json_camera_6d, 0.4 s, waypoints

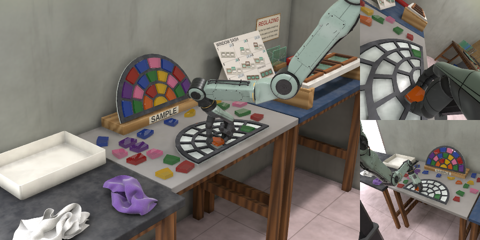R 158 75 2110, -7 93 36, 90 -9 42, 43, tips 20 24 149, 31 86 150, 8 86 150, -14 52 68. Base. Camera 927, 1 -92 -39
{"arm": {"position": [0.158, 0.075, 2.110], "rotation": [-0.422, -0.358, 0.833, 0.904, -0.092, 0.418], "gripper": 0.043, "thumb": [0.020, 0.024, 0.149], "index": [0.031, 0.086, 0.150], "middle": [0.008, 0.086, 0.150], "ring": [-0.014, 0.052, 0.068]}, "base": [0.000, 0.000, 0.000]}

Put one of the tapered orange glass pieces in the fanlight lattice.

{"arm": {"position": [0.159, 0.082, 2.113], "rotation": [-0.422, -0.365, 0.830, 0.905, -0.123, 0.407], "gripper": 0.028, "thumb": [0.020, 0.038, 0.147], "index": [0.030, 0.079, 0.149], "middle": [0.008, 0.079, 0.148], "ring": [-0.013, 0.051, 0.068]}, "base": [0.000, 0.000, 0.000]}
